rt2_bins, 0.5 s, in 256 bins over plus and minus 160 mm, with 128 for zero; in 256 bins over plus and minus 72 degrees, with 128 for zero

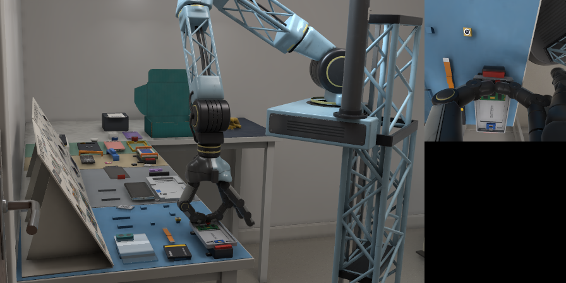R 208 487 835, 0 1 -100, -66 -75 -1, 0, tips 0 -12 158, 30 110 168, 0 8 159, -30 111 168. Base. Camera -504 1652 1336, 50 -84 -21, -85 -52 3

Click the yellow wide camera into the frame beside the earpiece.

0 128 128 149 128 128 128 255 128 128 128 128 128 128 128 128 128 128 128 128 128 128 128
